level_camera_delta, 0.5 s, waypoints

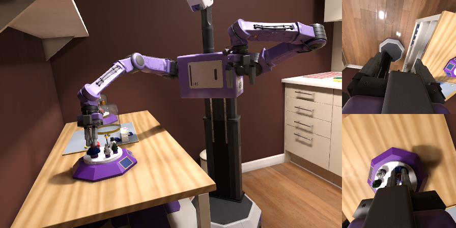R -368 333 954, 1 93 -37, -100 0 -2, 16. L 280 156 1021, 0 100 0, -96 0 -28, 94. Base. Camera 459, -3 24 97, 99 10 0

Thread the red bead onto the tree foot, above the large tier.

R500500500500498500510 L500500500500501500500 B500500500
